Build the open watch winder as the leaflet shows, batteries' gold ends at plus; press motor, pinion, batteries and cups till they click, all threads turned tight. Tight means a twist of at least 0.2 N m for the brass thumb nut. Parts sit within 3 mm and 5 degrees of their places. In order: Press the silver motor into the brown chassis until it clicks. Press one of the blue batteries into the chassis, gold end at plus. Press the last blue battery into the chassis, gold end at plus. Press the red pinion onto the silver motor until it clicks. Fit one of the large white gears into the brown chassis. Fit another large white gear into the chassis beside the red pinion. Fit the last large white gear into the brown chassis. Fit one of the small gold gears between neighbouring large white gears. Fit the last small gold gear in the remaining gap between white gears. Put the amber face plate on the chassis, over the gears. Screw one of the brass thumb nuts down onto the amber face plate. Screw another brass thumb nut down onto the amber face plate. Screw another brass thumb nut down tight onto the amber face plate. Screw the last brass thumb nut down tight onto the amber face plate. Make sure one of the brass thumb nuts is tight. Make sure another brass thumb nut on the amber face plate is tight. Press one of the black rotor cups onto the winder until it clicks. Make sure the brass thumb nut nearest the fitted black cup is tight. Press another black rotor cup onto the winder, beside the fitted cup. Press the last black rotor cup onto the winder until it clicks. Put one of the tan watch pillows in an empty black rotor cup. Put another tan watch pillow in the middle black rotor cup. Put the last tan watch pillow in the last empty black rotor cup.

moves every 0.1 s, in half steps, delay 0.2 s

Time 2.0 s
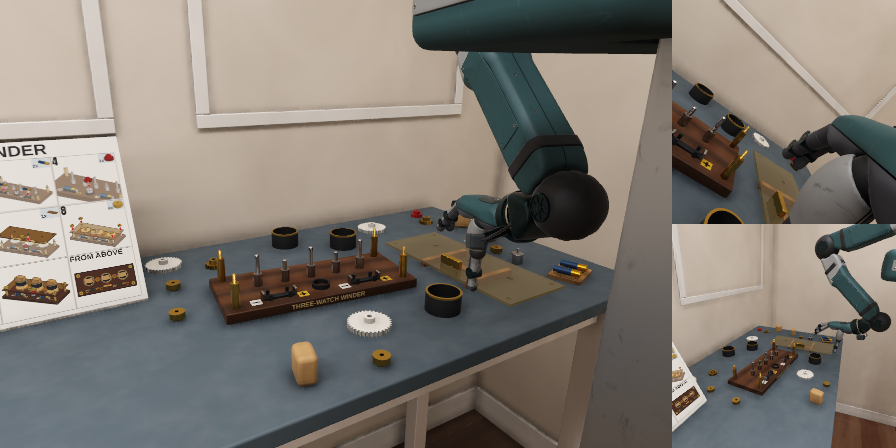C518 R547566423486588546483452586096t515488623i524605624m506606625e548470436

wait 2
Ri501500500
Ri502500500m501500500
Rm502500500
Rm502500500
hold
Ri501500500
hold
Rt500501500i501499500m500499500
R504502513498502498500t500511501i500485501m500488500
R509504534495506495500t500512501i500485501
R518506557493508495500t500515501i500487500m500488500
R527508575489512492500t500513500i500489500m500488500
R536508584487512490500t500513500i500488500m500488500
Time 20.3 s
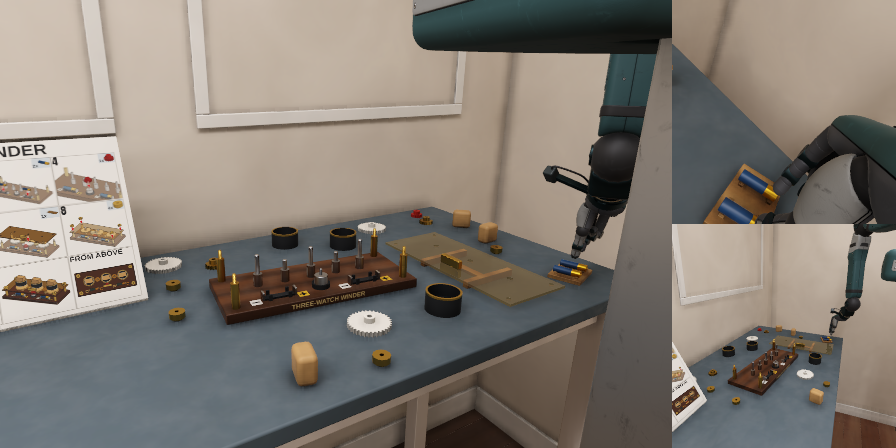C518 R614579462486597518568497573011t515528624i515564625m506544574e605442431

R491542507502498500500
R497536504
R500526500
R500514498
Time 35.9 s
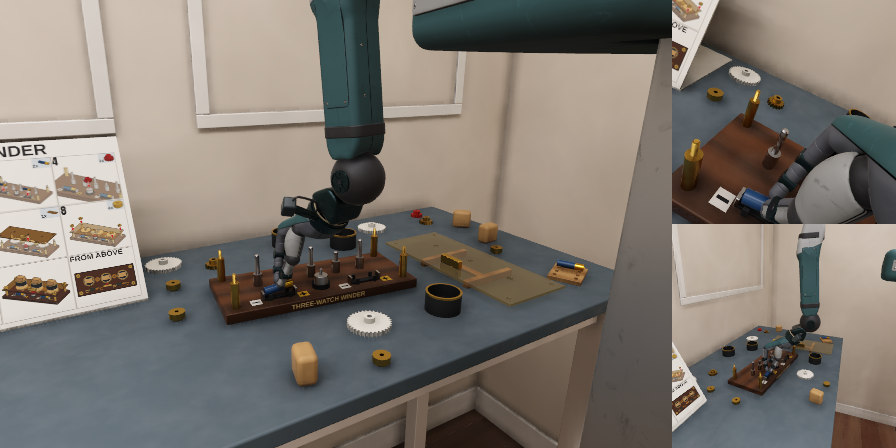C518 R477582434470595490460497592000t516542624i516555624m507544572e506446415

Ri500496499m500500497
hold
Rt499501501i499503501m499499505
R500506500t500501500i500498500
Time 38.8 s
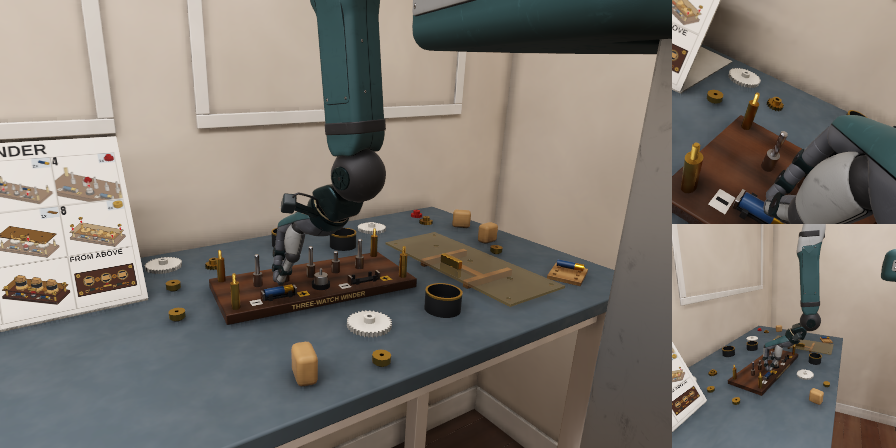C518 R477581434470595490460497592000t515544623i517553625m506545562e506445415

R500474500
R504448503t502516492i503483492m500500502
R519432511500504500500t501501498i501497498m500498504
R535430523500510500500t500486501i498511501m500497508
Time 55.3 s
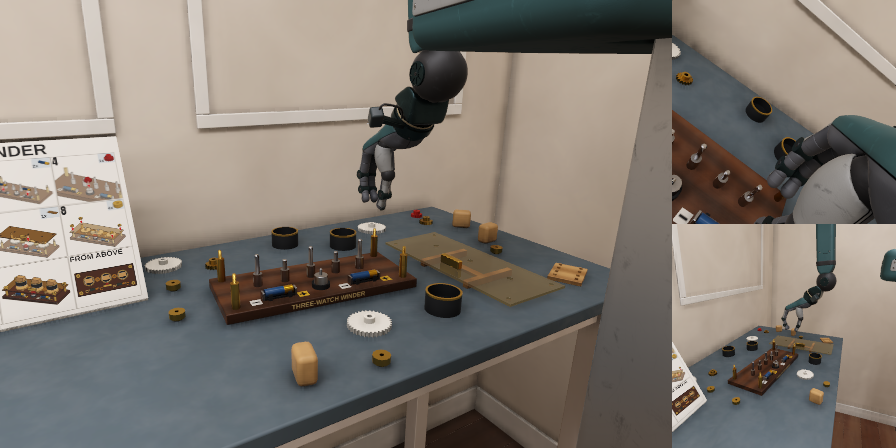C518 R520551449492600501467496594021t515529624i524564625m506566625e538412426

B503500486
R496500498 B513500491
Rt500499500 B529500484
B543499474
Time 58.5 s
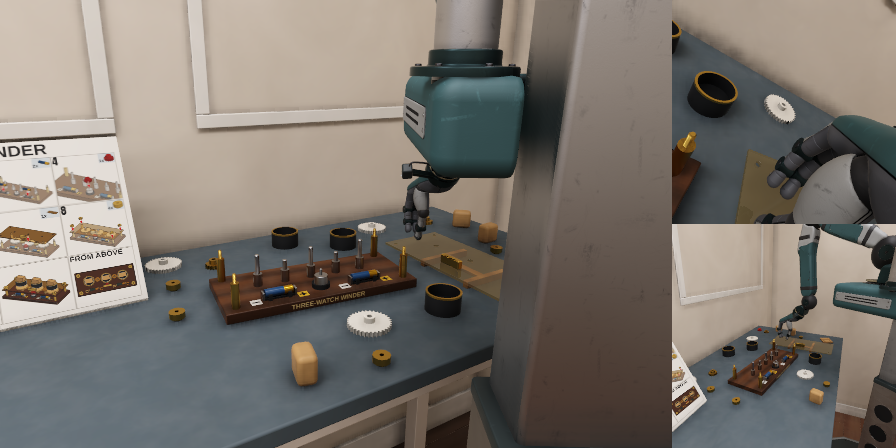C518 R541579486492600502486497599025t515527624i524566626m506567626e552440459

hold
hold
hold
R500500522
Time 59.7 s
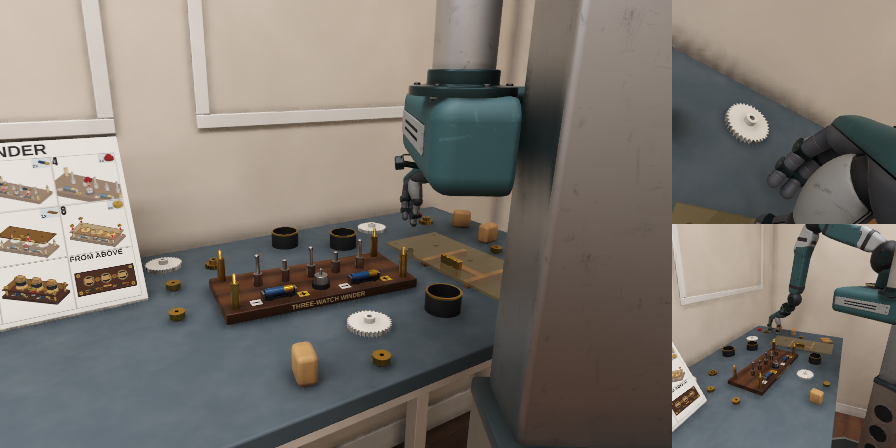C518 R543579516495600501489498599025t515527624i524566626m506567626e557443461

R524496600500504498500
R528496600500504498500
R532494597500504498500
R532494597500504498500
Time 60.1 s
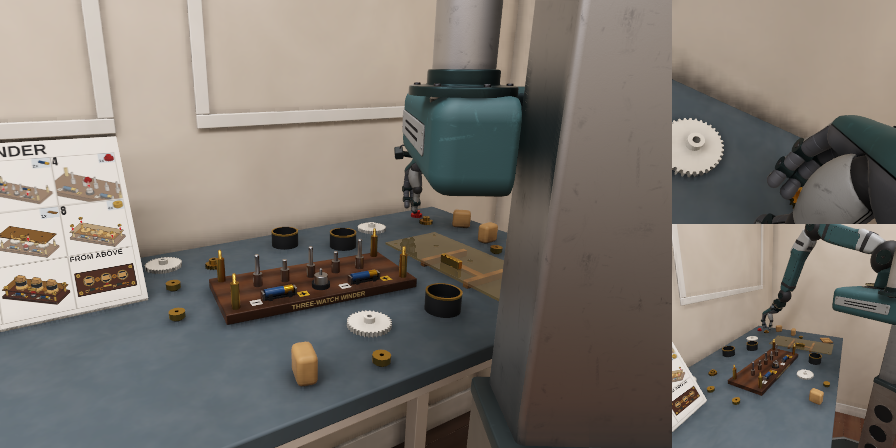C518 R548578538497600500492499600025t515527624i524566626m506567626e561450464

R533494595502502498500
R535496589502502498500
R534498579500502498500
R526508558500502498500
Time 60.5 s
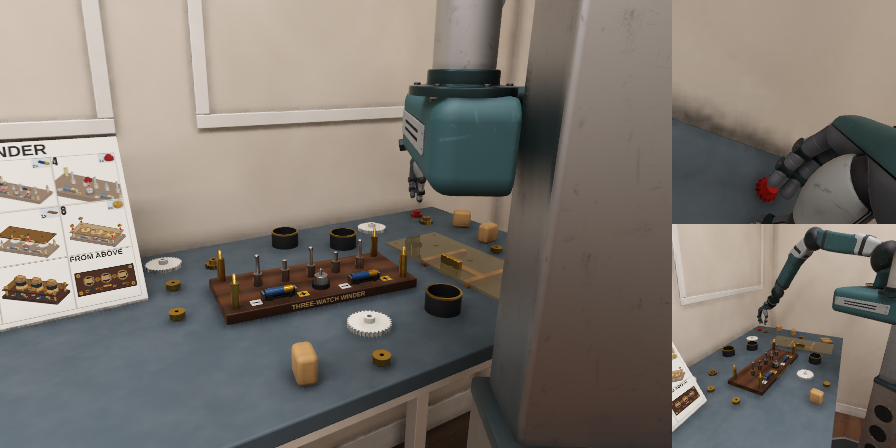C518 R555577558499600500495500600025t515527624i524566626m506567626e565461468

R515516535
R508514515
hold
hold
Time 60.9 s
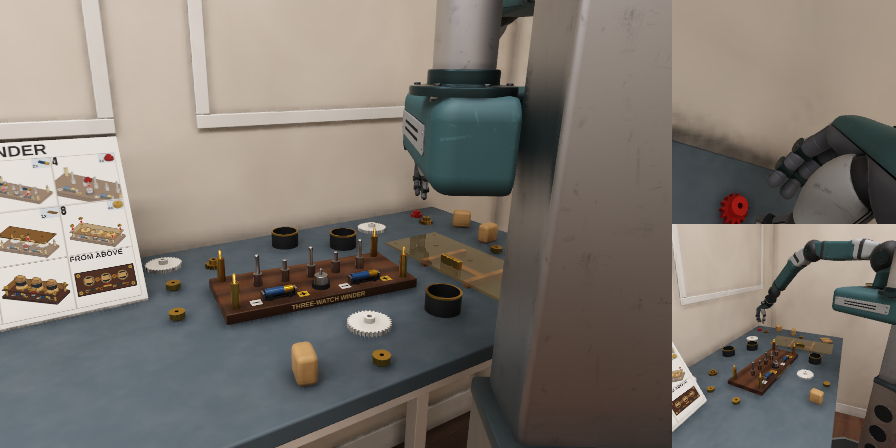C518 R559579567500600499496501600025t515527624i524566626m506567626e567471469

hold
R492514501
R482530502502498502500
R482540502
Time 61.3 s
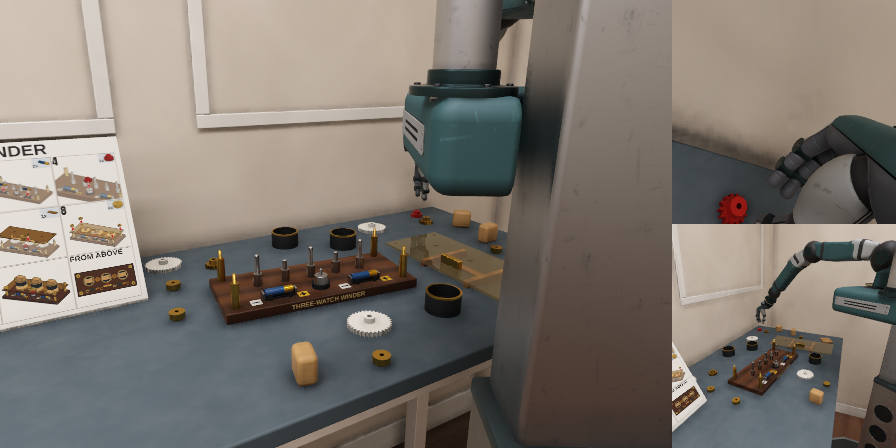C518 R558580567500600500496500600025t515527624i524566626m506567626e566473470

R488540501
R494536499
R498526498
R500514500
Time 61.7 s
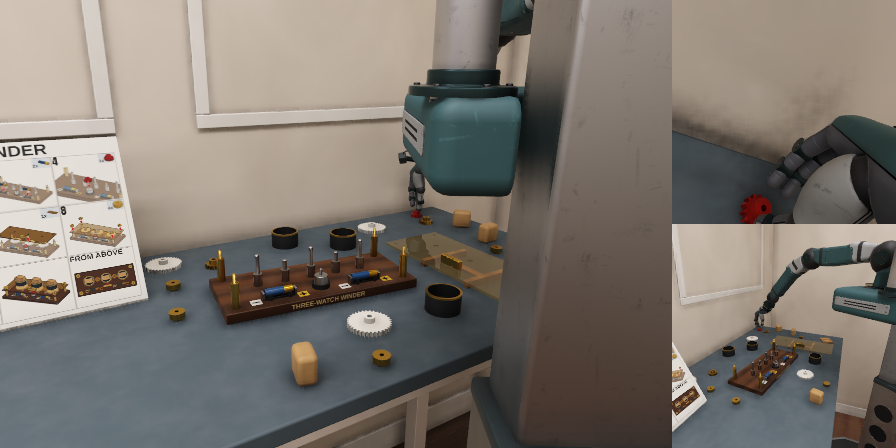C518 R556588567500600500495500600025t515527624i524566626m506567626e565481470

hold
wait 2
Rt500505500i500494500m500494500
hold
Rt500505500i500493500m500494500
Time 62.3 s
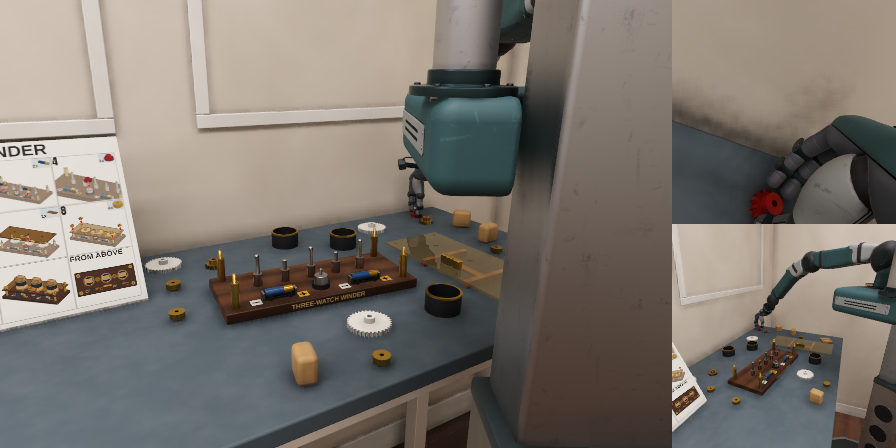C518 R556590567500600501495499600025t515527624i524566626m506567626e565483470

Rt500505500i500493500m500494500
Ri500493500m500497500
Rt500499500m500499499
Rt500507498i499497498m500496498
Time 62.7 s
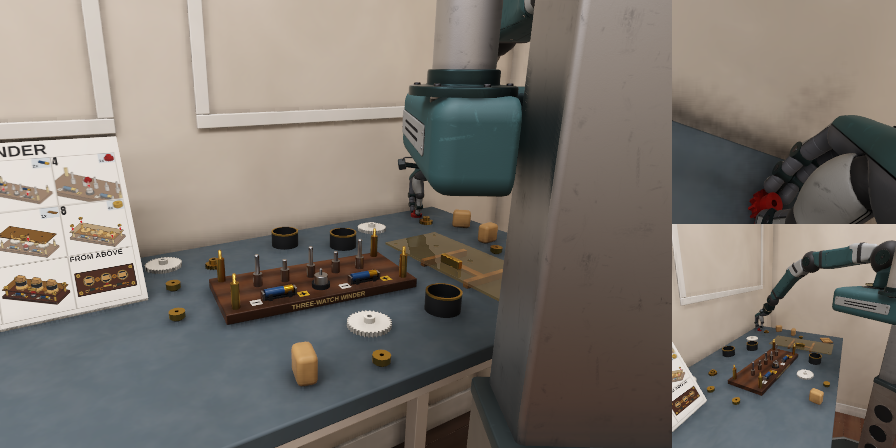C518 R556590567500600501495499600013t515531625i524559626m506561626e565483470

Rt501513496i499495497m500494497
Rt501514496i499496498
Ri499495498m500493497
Ri498494498
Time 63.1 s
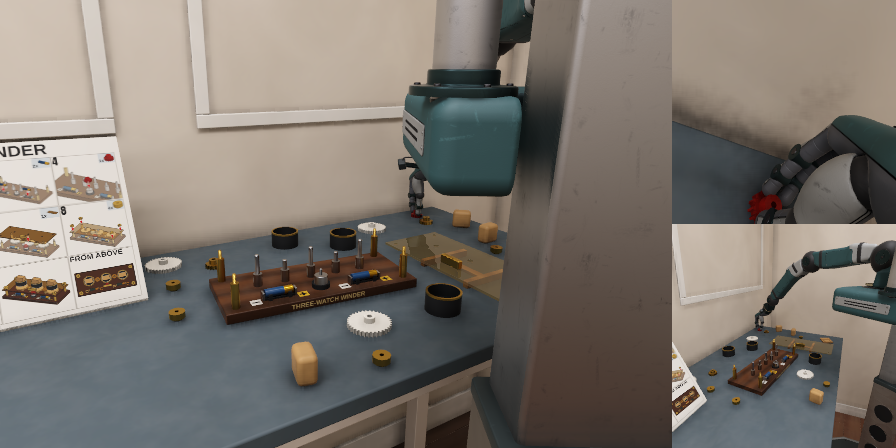C518 R556590567500600501495499600009t515533624i524557625m506559625e565483470

Ri498493498
hold
hold
R494478497500498500500
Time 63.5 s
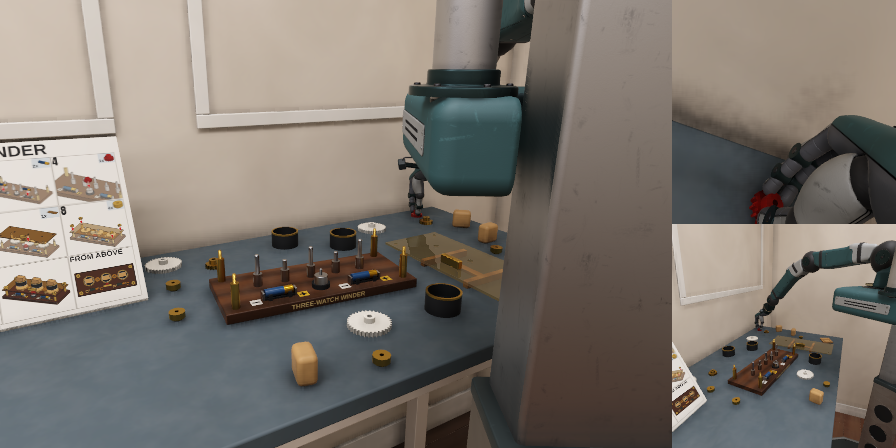C518 R556590567500600501495499600009t515533624i524557626m507558625e565483470

R483458490500496500500
R459458470500492500500t502512496
R435474450500490500500t502511497
R422482439500486500500
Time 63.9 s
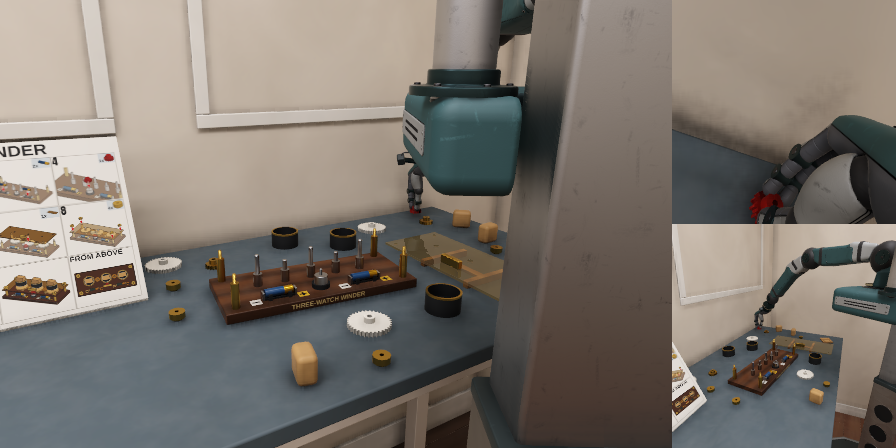C518 R553585566500600501493499600009t515533624i524557626m507558625e563473469

R419486433498486500500
R419486429498486500500t501513496i499493497
R420486425500484500500t501514496i499492497m499494498
R424486423500484500500t502516495i498491497
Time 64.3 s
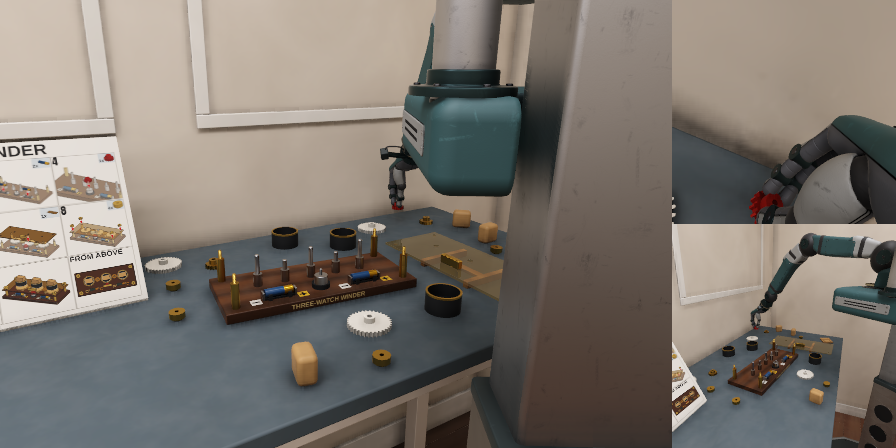C518 R537581552500600501483499599009t516533624i524557626m507558625e555460467

R428486421498484500500t502514495i498492497
R430486418498484500500t502515495i498491497m500493497
R432486416498484500500
R435486412498484500500
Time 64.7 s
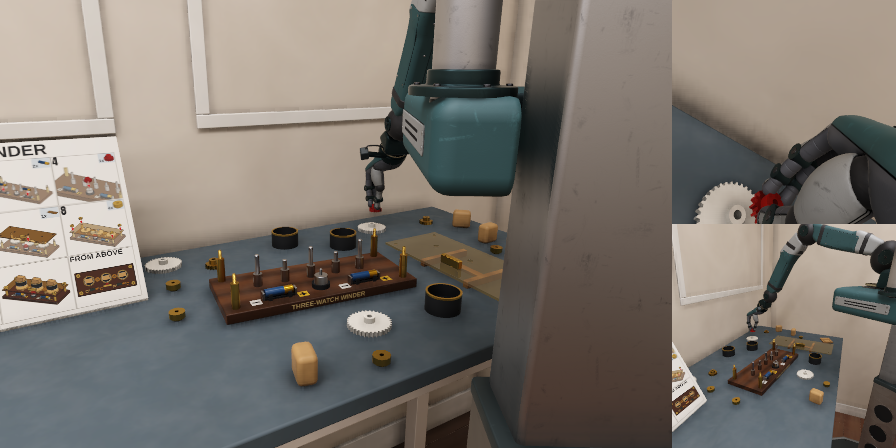C518 R521578536500600501471499596008t516534624i524557626m506558625e546450462

R439486409498484500500
R445486407500484500500
R447486405500484500500
R450484402498484500500
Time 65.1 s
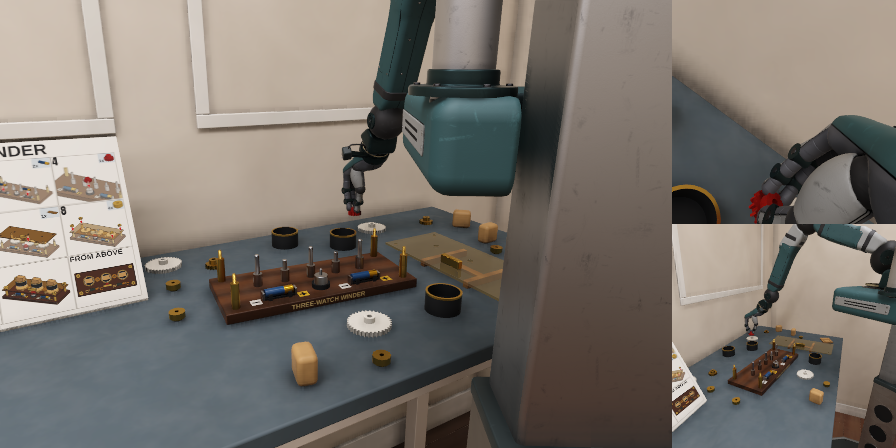C518 R508575517500600501460499592008t516534624i525557626m507558625e538442455

R456484402498484500500
R460484399500482500500
R464484399500482500500
R470484396498482500500
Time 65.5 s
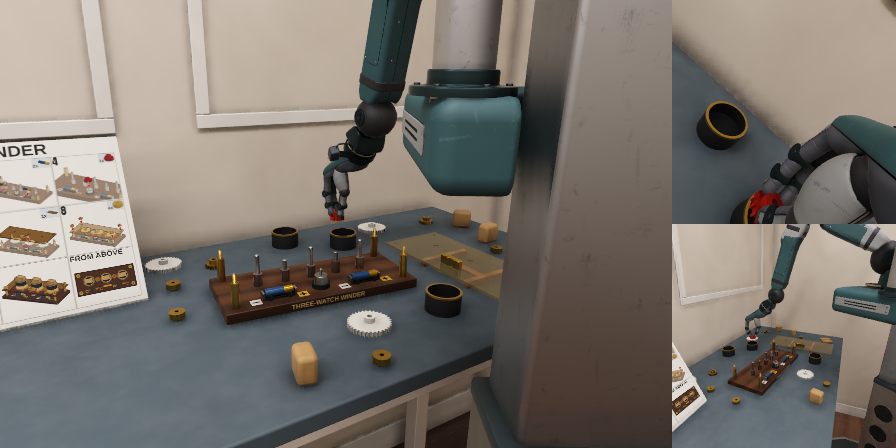C518 R500572499499600501450499587008t516534624i525557626m507558625e533436449

R476484394498482500500
R480484393500482500500
R486484393500480500500
R492482392498480500500
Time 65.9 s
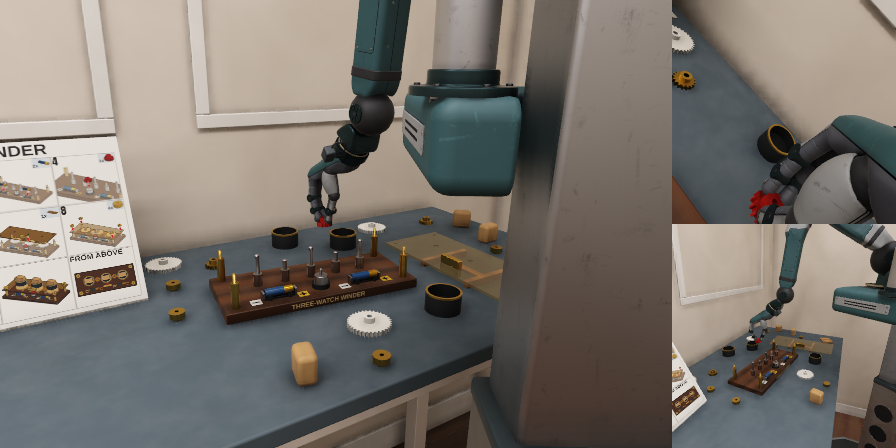C518 R493568474499600501437499578008t516534624i525557626m507558625e526428438

R498486396498482500500
R501512411498484500500
R501538432500488500500
R500550462498492500500t501512496i498492497m499495498
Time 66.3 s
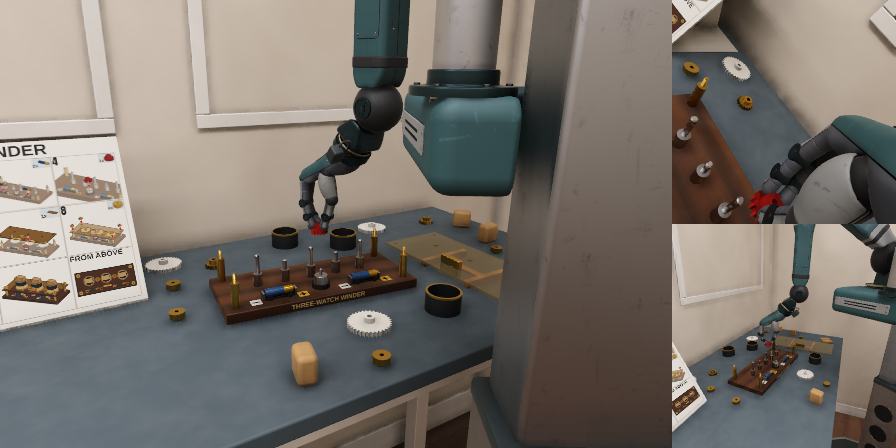C518 R493565452499600501427499568008t516534624i525557626m507558625e521425430

R498548484t501510497i498493497
R500528496m500496498
hold
R500500500
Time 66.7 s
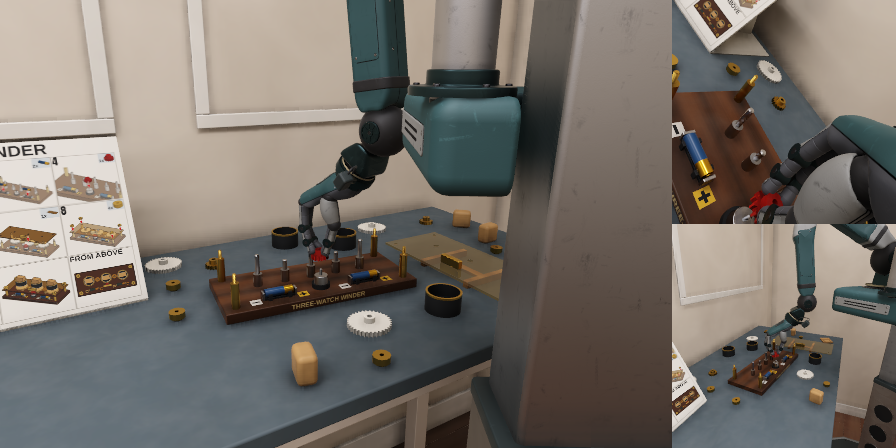C518 R493575445499600500424499565008t516534624i524557626m506558625e514434432

hold
R500502500500500502500
R502504498505500506500
R505506493507500507500
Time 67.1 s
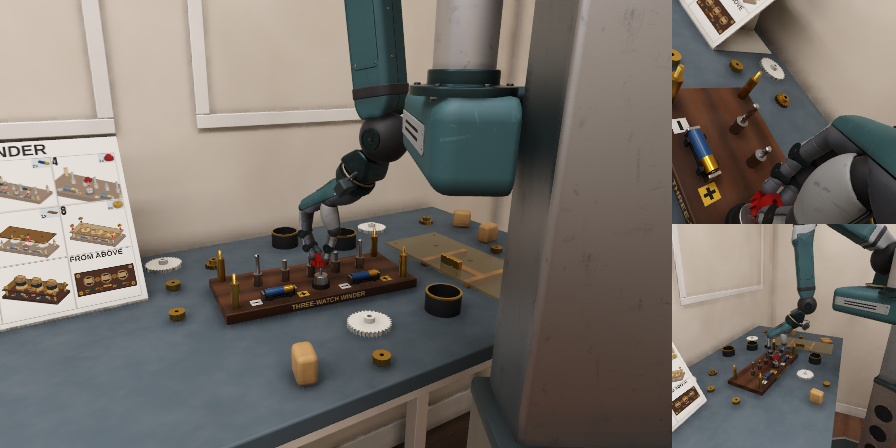C518 R493575445499600500424499565008t516534624i524557626m507558625e514435432

R504508496505500506500
R502510498
R502512500
R500510500
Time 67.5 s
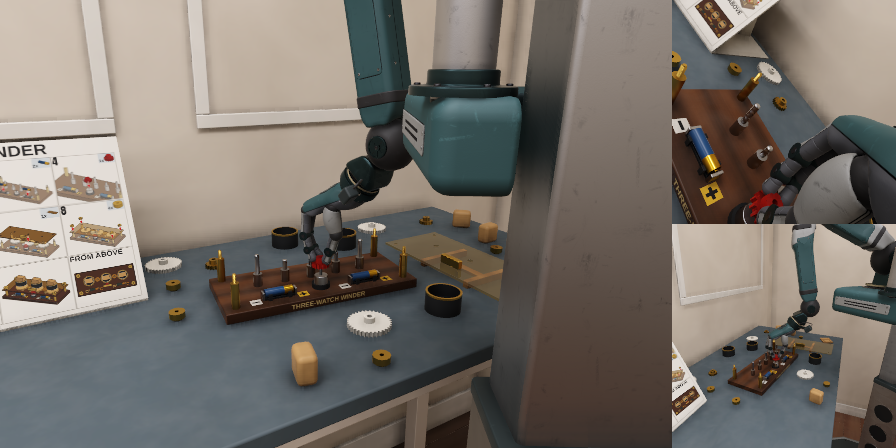C518 R493576444495600504424494565008t516534624i524557626m507558625e512438433

R500510500
R500510500
R500512500
R500510500
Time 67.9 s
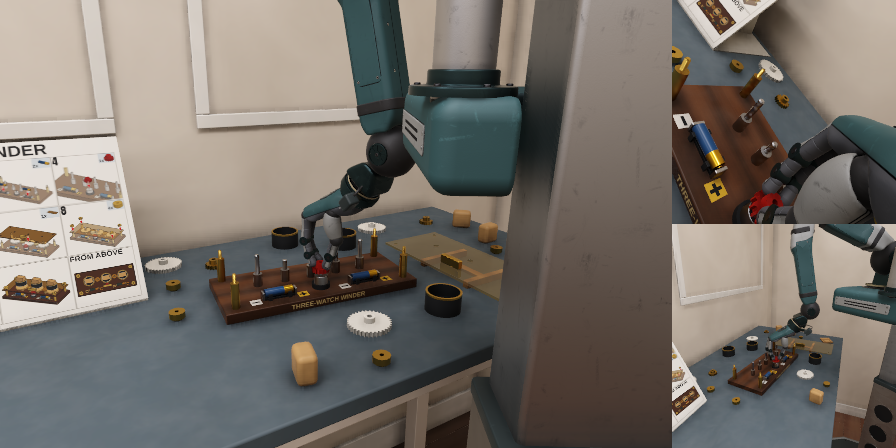C518 R493579444495600504424494565008t516534624i524557626m507558625e512441434

hold
R500500500500500500500t501512496m500495498
Ri498492497
hold
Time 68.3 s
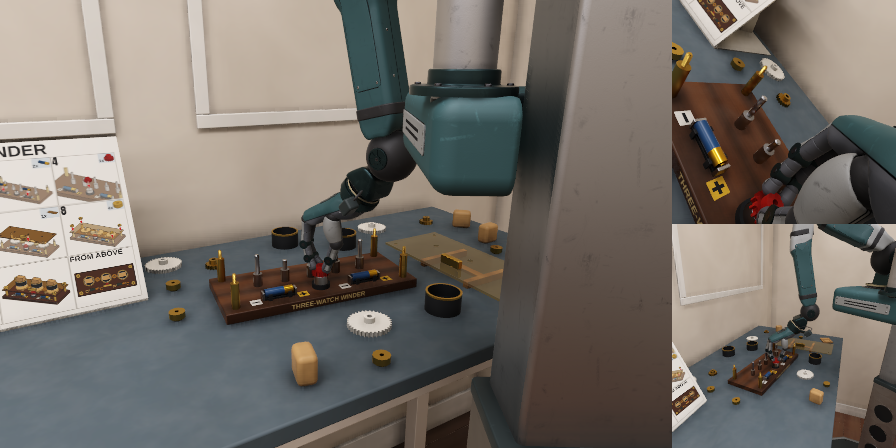C518 R493580444495600504424493565008t516534624i524557625m507558625e511441434

hold
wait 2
R502504500t501511497i498493498m499496499
R502510500
R502514498t501512497
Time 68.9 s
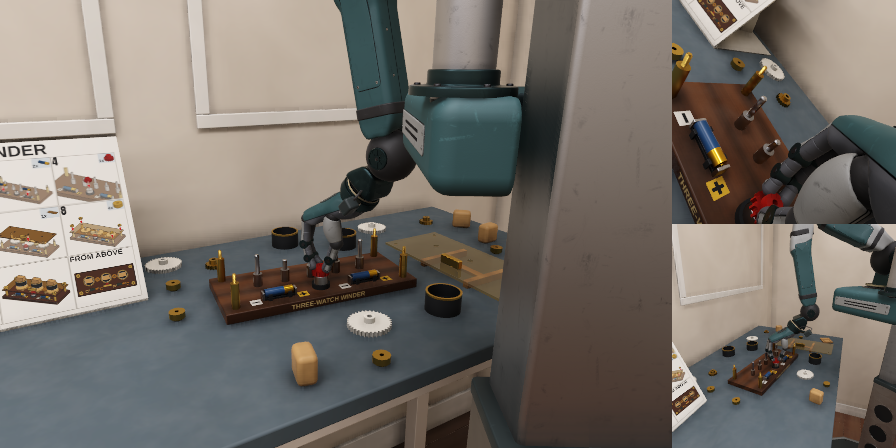C518 R493580444495600504424493565008t516534624i524556625m507558625e511442434

R502516498t502513496i498492497m500495498
R502518500t501515495m500493497
hold
hold
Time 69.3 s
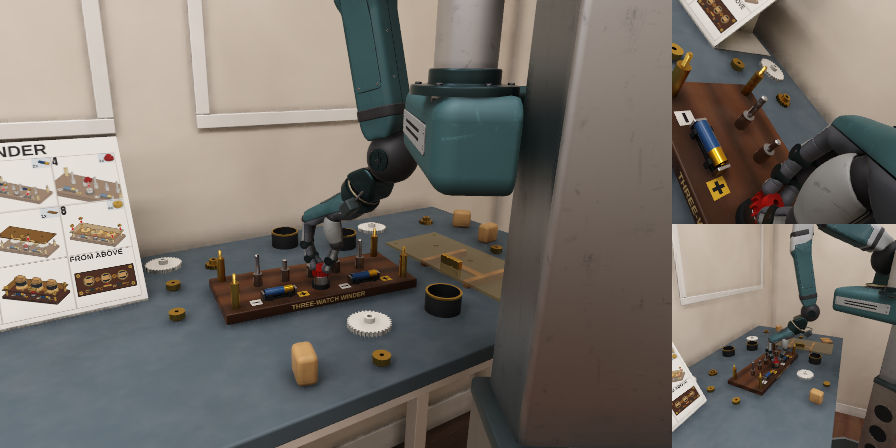C518 R493580444494600504424493565008t516534624i524557626m506558624e511442434

R500516500
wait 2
R500508500t500508498i499496499m500497499
R500500500t500501500i500500501m500499500
R500500500t500498500i500502500m500502500
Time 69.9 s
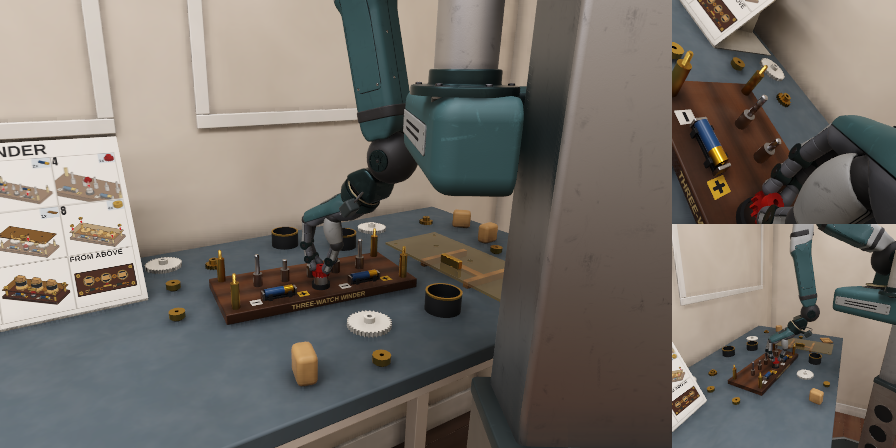C518 R493580444494600504424493565008t516534624i524557626m506558624e511442434

Rt500496500i500504500m500504500
Rt500493500i500510499m500508500
R500500500t500492500i500511499m500509500
Rt500496500i500507499m500506500
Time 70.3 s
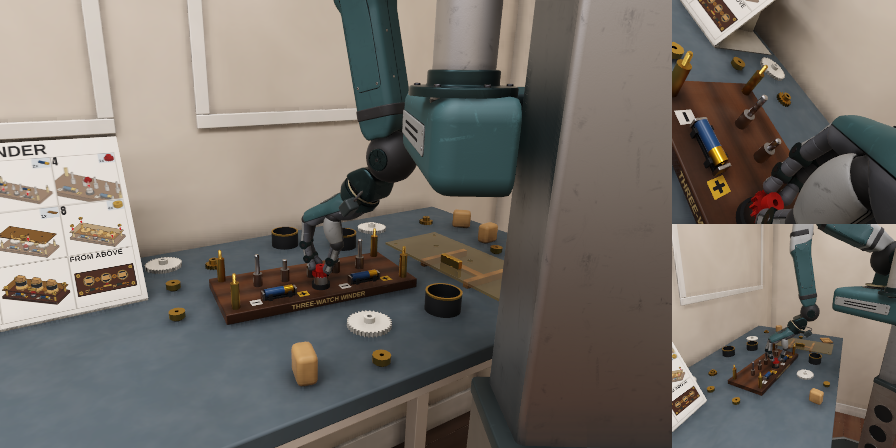C518 R493580444495600504424493565017t516530624i524561626m506562625e511442434

Rt499500500i500502500m500502501
R502496500i500499500
R500480500t500501500
R498464502m500499500
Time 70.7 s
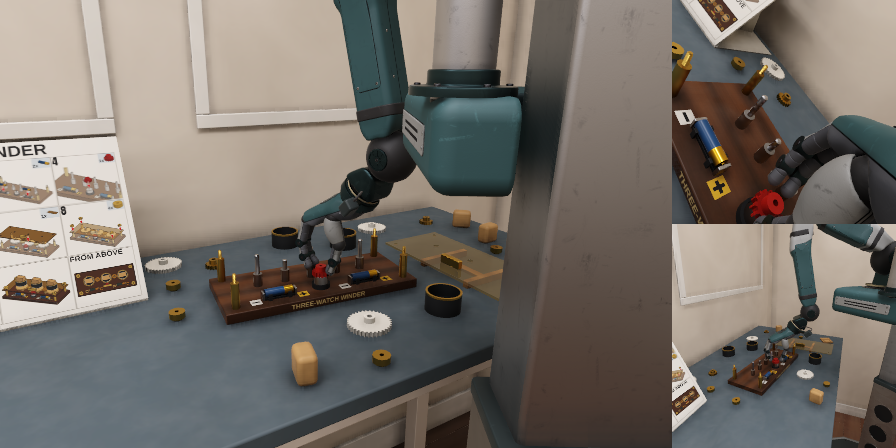C518 R493580444495600504424493565026t515526624i524568625m506568625e511441434

R491454507
R485456511
R489472509
hold
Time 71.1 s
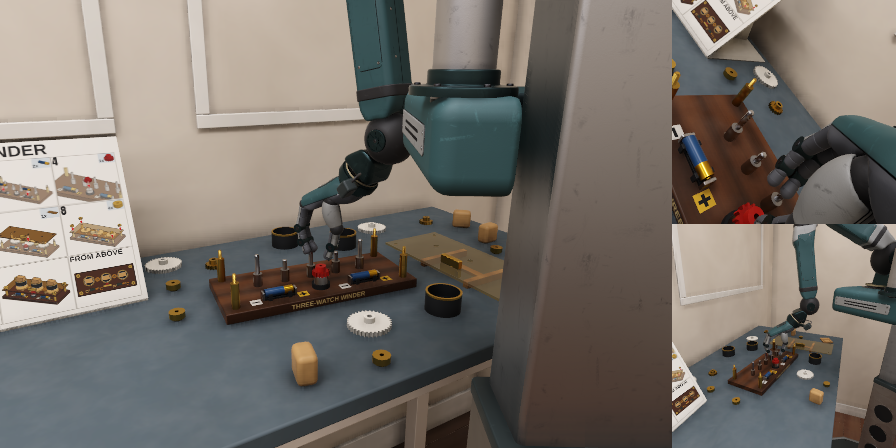C518 R492571446495600504424493565025t515527624i524567625m506567626e515432431

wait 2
Rt500499501i500502501m500499499
Rt500491502i499511503m499492494
Rt500477502i497525502m499481478
Rt500468499i495532498m499479462
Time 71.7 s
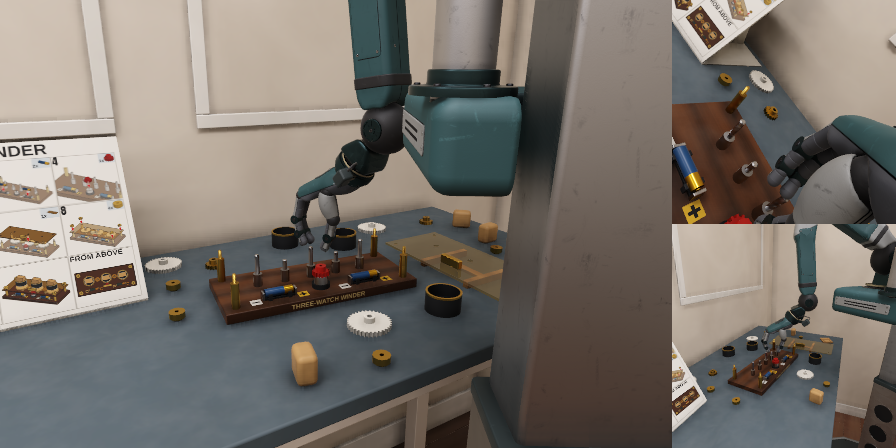C518 R491570446495600504424493565026t515526625i524569626m506566625e516431430

Rt500470497i492527496m499485461
Rm500496474
Rm501500487
Rm501500493
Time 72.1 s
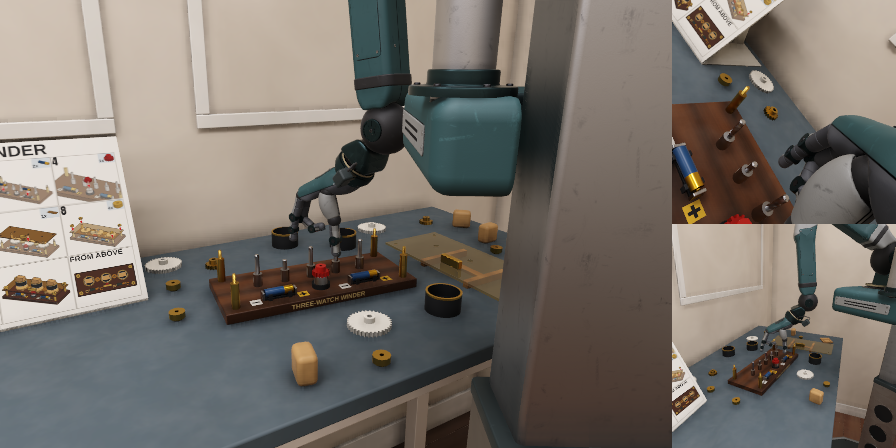C518 R491570446495600504424493565064t515493625i518602625m505543584e516431430

hold
R488502505500498500500t500511501i500484500
R469504517i500483499
R449508529500496500500t500513500i500485495
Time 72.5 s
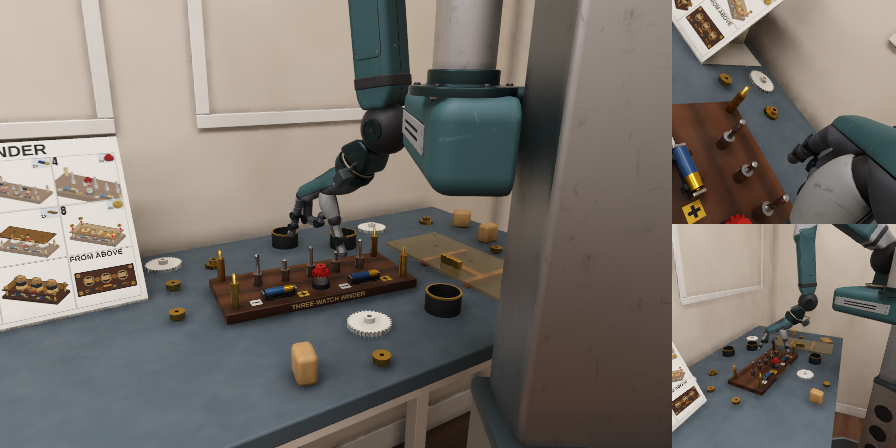C518 R491570446495600504424493565071t515488623i515605624m506544574e516431430

R429510539500496498500t500510496i501486483
R420510544498496498500t500511489i501489485
R412510547498496498500t501513483i501490489
R408512547500494498500t501510486i501491497
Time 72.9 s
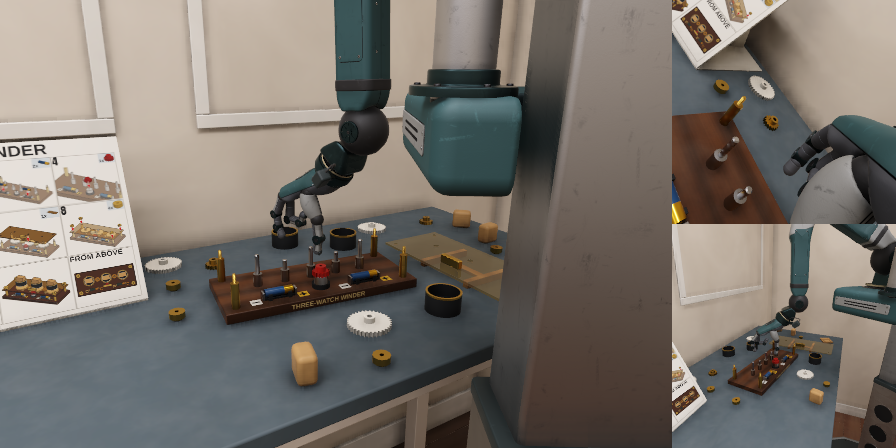C518 R479572453496600503422494563042t515505623i516580614m506543574e513434430

R408512545500494498500t501511491i501494499
R408512543t500510497i500495500
R408510541500496500500t500503500
R407510539500496498500t499500500i500495499m500500499
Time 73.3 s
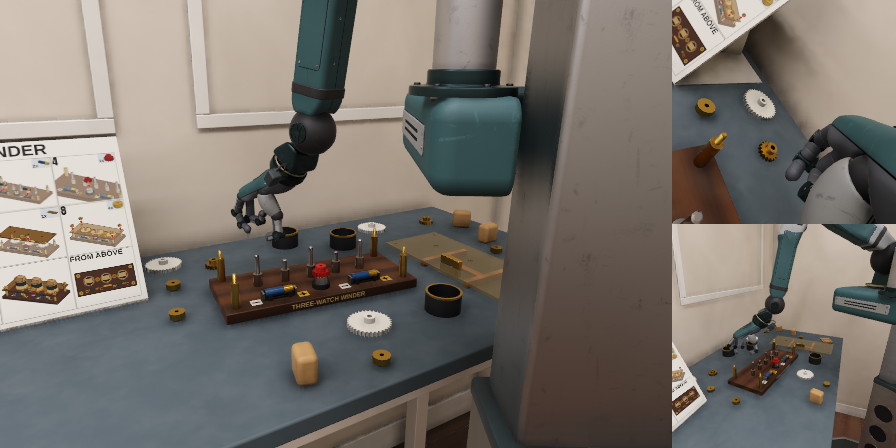C518 R459574463497600502420497560023t517519607i517571608m506543574e509441430

R405512539500496498500t500501500i500498500m500500501
R405512539500496500500
R405512537500496500500t501505500m500500501
R407510533500496500500t500502499i500497499m500500499
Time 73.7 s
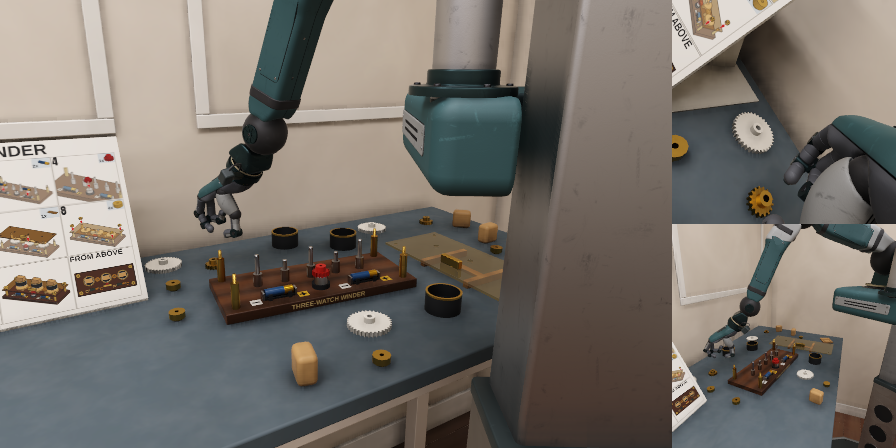C518 R439577472499600501418499557018t516522607i517567607m506543574e503452431

R413510531500496500500t501503500i500501500m500500499
R430514525t500502499i500497499
R455524516500498500500t501501500i500501500
R477522508
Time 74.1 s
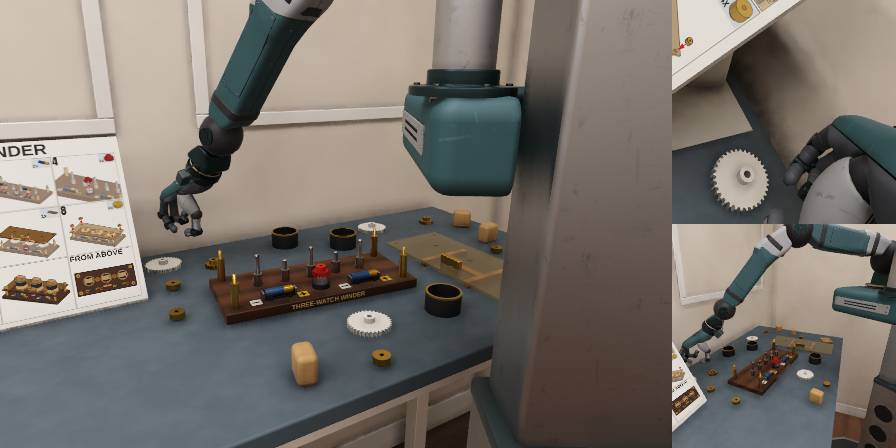C518 R419580479500600500416500555014t517526606i517567607m506543574e499468431

Rm500500501
hold
hold
R500500500
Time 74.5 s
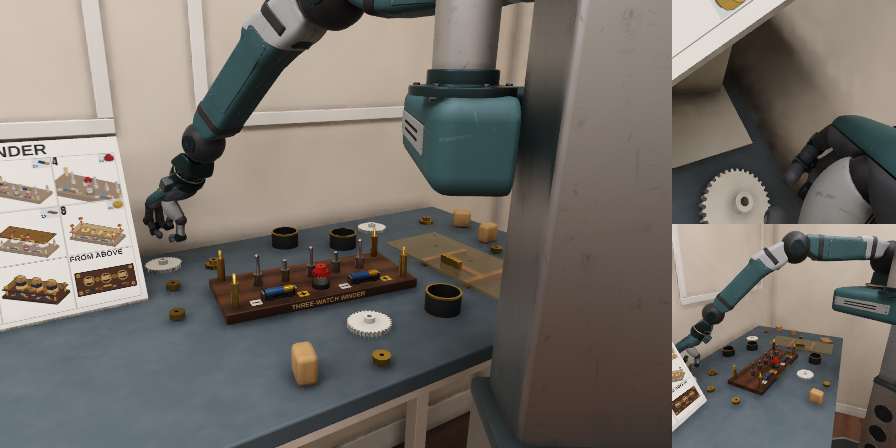C518 R415583480500600500416500554013t518527606i517567607m506543574e499474431

R497510494
R491524487500498502500
R491534487
R493540491500498500500
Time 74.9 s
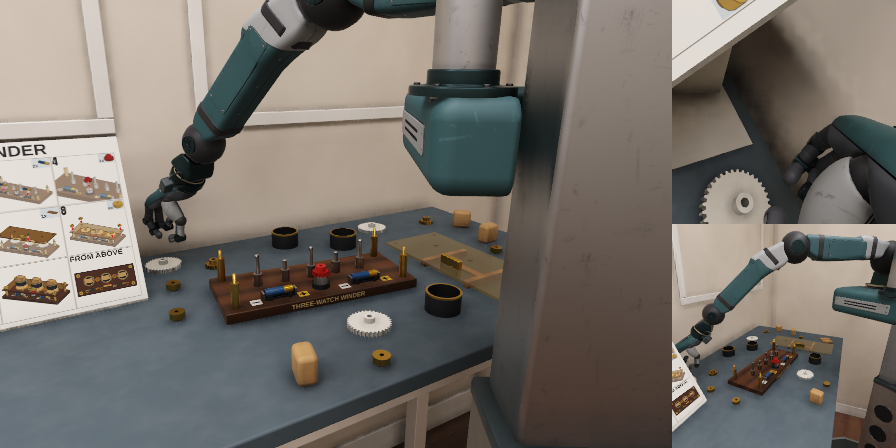C518 R414584479500600500416500554013t518527606i517567607m506543575e498477430

R497540494
R500534498
R500522500
hold
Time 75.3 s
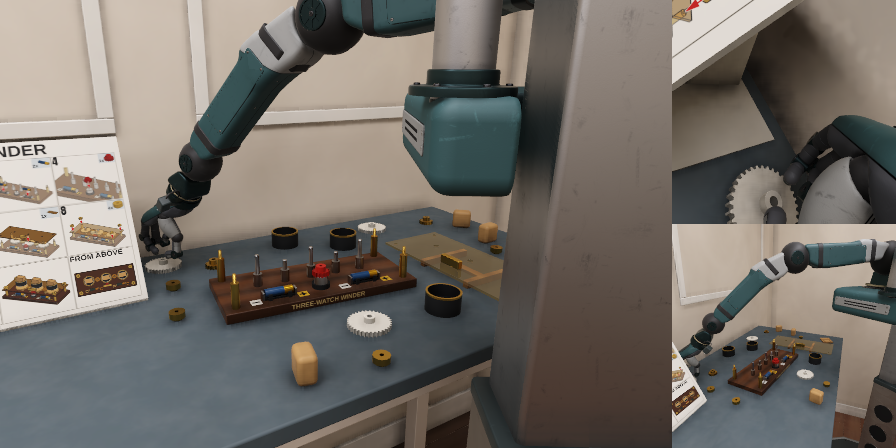C518 R413593478500600500415500553013t518527606i517567607m506543575e498485429

hold
hold
R500500500t500505500i500496500
hold
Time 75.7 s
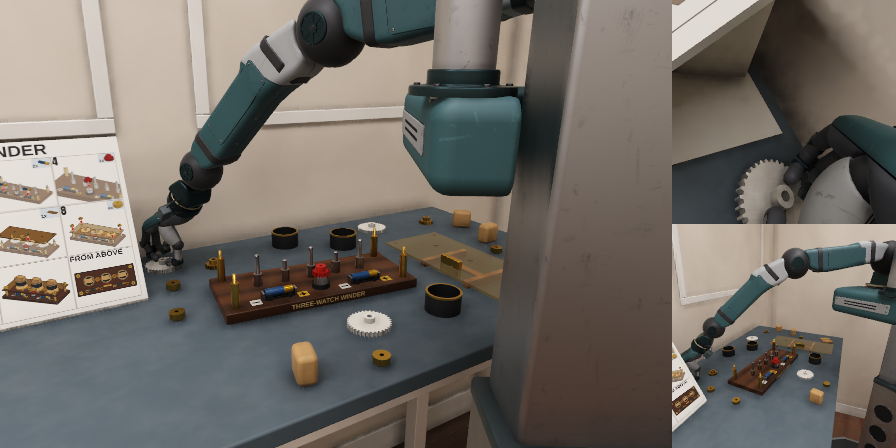C518 R413595478500600500415500553013t518527606i517567607m506543575e498487429

Ri501496500
Ri501495500
Rt500501500
Rt500498500i500496500
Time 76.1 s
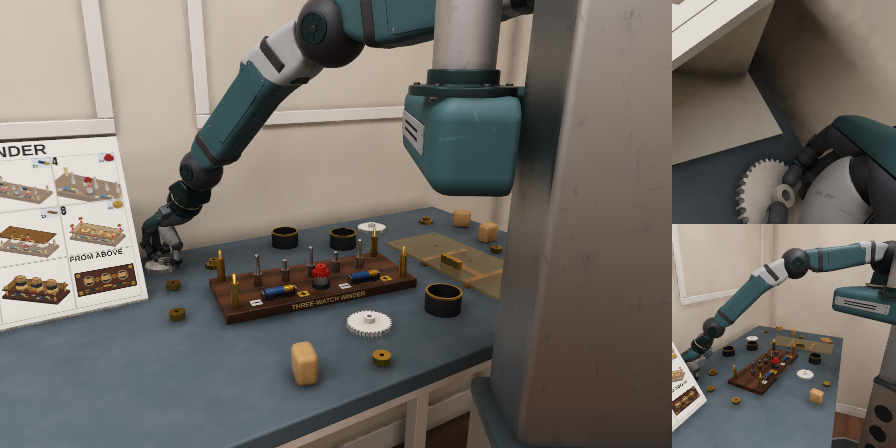C518 R413595478500600500415500553006t518531606i518563607m506543575e498487429

Rt500499500i500500499m500500499
Rt500502499i500498499m500500498
Rt500505498i500497498m500500497
Rm500500497
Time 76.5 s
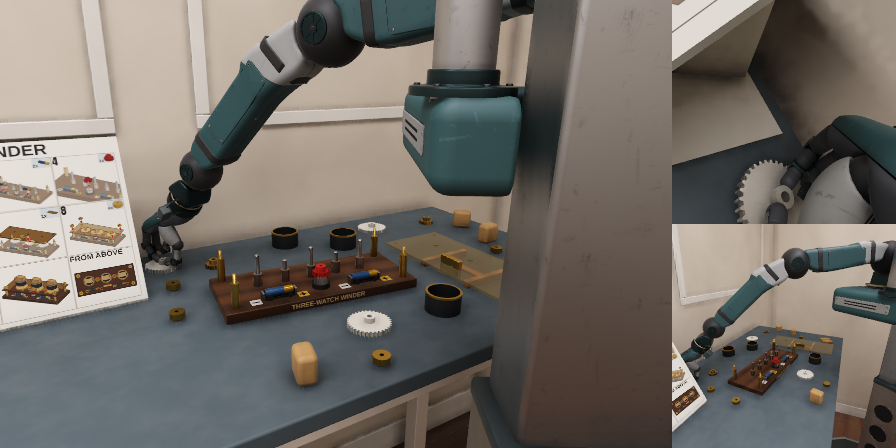C518 R413595478500600500415500553006t518530606i518561607m506543574e498487429

Rt501505498i501494498m500500497
Rm500500497
Rm500500497
Rt500505498m500500497
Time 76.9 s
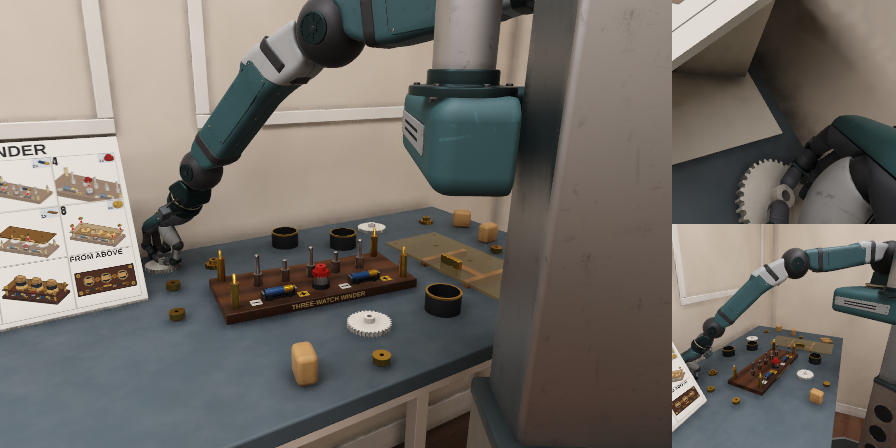C518 R413595478500600500415500553004t518532606i518560607m506543570e498487429

Rm500500497
R500490500
R500470500m500500497
R500448500
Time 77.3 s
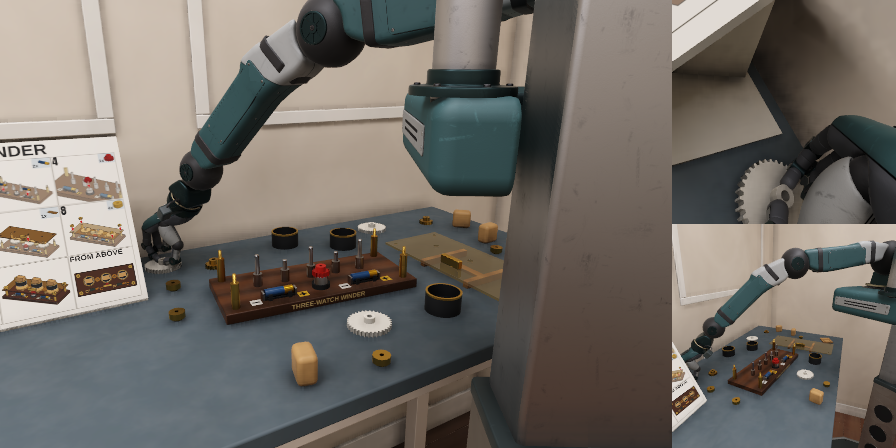C518 R413594478500600500415500553004t518532606i518560608m506543566e498486429

R502432500
R502428500m500501498
R500432500
R500450500
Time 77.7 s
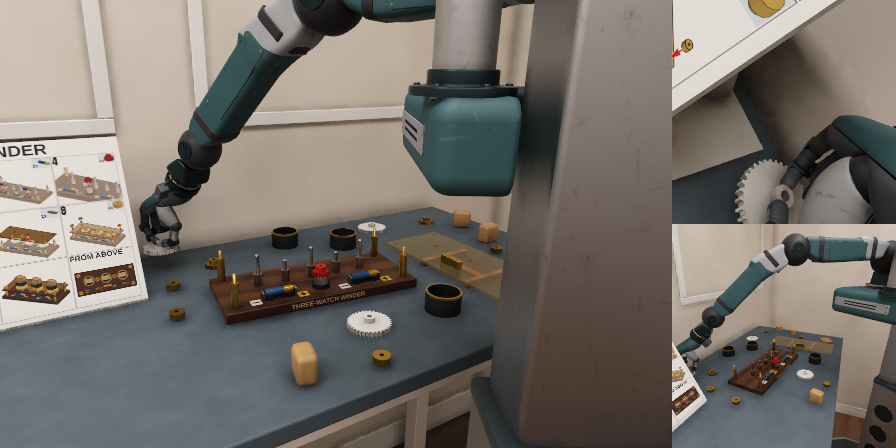C518 R413581478499600500415499553004t518532606i518560608m507544564e498473429

R500476500
hold
R500500500
hold
